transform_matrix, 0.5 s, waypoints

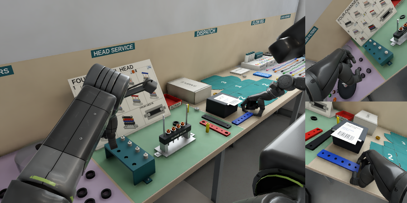R 426 -490 846, 0 36 -93, 100 0 0, 15, tips 18 25 106, 17 66 108, 6 44 65, -10 42 58, -21 40 53. L 436 271 1052, 0 0 -100, -99 17 0, 12, tips 18 -28 107, 17 -66 108, 7 -43 74, -10 -40 66, -22 -39 59. Base. Camera -10 476 1390, 70 -57 -43, -64 -77 -4
right matrix: -0.002 1.000 -0.001 0.426 0.933 0.003 0.359 -0.490 0.359 -0.001 -0.933 0.846; gripper: 0.015; thumb: 0.018 0.025 0.106; index: 0.017 0.066 0.108; middle: 0.006 0.044 0.065; ring: -0.010 0.042 0.058; little: -0.021 0.040 0.053
left matrix: -0.169 -0.986 0.002 0.436 -0.986 0.169 -0.003 0.271 0.003 -0.002 -1.000 1.052; gripper: 0.012; thumb: 0.018 -0.028 0.107; index: 0.017 -0.066 0.108; middle: 0.007 -0.043 0.074; ring: -0.010 -0.040 0.066; little: -0.022 -0.039 0.059
base: 0.000 0.000 0.000

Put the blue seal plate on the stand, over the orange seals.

right matrix: -0.003 1.000 -0.001 0.420 0.933 0.003 0.359 -0.538 0.359 0.000 -0.933 0.847; gripper: 0.012; thumb: 0.017 0.027 0.105; index: 0.018 0.063 0.106; middle: 0.006 0.045 0.064; ring: -0.010 0.042 0.056; little: -0.021 0.041 0.052
left thumb: 0.018 -0.028 0.106; middle: 0.007 -0.044 0.073; ring: -0.010 -0.040 0.065
